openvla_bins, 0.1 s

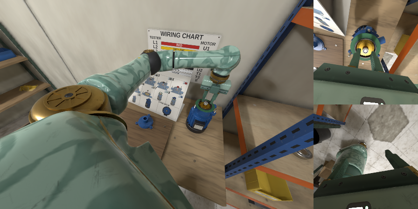R 329 570 299, 0 70 71, 47 63 -62, 110. L 260 -22 536, 0 70 71, 92 28 -27, 30. Base. Head 55 46. Camera 598, 0 -69 -72

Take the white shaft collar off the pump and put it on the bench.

128 128 128 128 128 128 255 128 130 130 128 128 128 68 128 128 128 128 128
